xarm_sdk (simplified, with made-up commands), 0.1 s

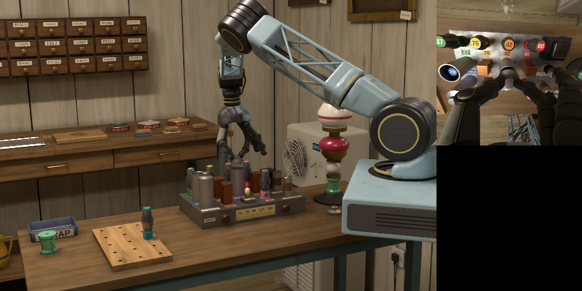R 641 -526 216, -5 -3 -100, -75 -66 6, 16, tips 0 -21 175, 30 97 176, 0 18 177, -30 95 176. Base. Camera 44 1346 669, 33 -92 -21, -94 -33 -3
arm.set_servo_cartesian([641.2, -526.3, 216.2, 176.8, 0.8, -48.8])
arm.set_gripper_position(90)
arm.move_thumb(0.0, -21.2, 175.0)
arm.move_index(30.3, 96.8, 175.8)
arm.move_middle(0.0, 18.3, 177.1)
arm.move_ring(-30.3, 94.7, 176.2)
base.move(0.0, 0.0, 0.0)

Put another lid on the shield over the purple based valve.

arm.set_servo_cartesian([641.7, -524.0, 203.1, 176.3, 1.0, -48.8])
arm.set_gripper_position(8)
arm.move_thumb(0.0, -8.8, 170.6)
arm.move_index(30.3, 96.4, 176.0)
arm.move_middle(0.0, -1.6, 169.1)
arm.move_ring(-30.3, 94.0, 175.9)
